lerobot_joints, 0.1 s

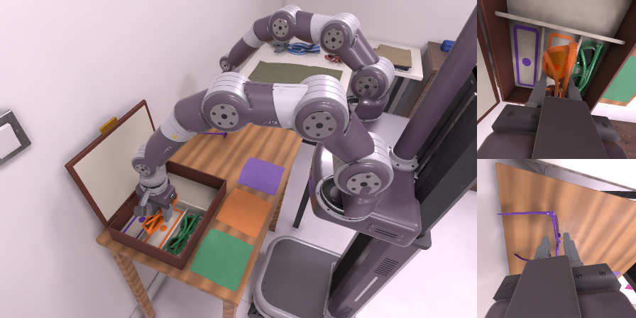R joints 11 53 28 59 -1 39 57, 544 -283 85, 0 -1 -100, -92 -39 0, 28. L joints 11 44 39 60 0 37 -101, 519 280 89, 0 0 -100, -100 0 0, 38. Torso joints 745. Base. Camera 160 667 813, 23 -67 -70, -93 -37 5
{"right_j1.pos": 10.8, "right_j2.pos": 52.9, "right_j3.pos": 28.3, "right_j4.pos": 58.9, "right_j5.pos": -0.8, "right_j6.pos": 39.5, "right_j7.pos": 56.9, "right_grip.pos": 30, "left_j1.pos": 11.2, "left_j2.pos": 44.1, "left_j3.pos": 38.8, "left_j4.pos": 59.8, "left_j5.pos": 0.0, "left_j6.pos": 37.0, "left_j7.pos": -101.2, "left_grip.pos": 40, "t1.pos": 745.4, "forward.pos": 0.0, "left.pos": 0.0, "turn_left.pos": 0.0}

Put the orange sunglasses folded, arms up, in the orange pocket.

{"right_j1.pos": 10.8, "right_j2.pos": 52.9, "right_j3.pos": 28.3, "right_j4.pos": 58.8, "right_j5.pos": -0.8, "right_j6.pos": 39.6, "right_j7.pos": 56.9, "right_grip.pos": 30, "left_j1.pos": 11.3, "left_j2.pos": 44.7, "left_j3.pos": 38.8, "left_j4.pos": 59.4, "left_j5.pos": 0.0, "left_j6.pos": 36.7, "left_j7.pos": -101.3, "left_grip.pos": 38, "t1.pos": 745.4, "forward.pos": -0.1, "left.pos": 0.0, "turn_left.pos": 0.0}
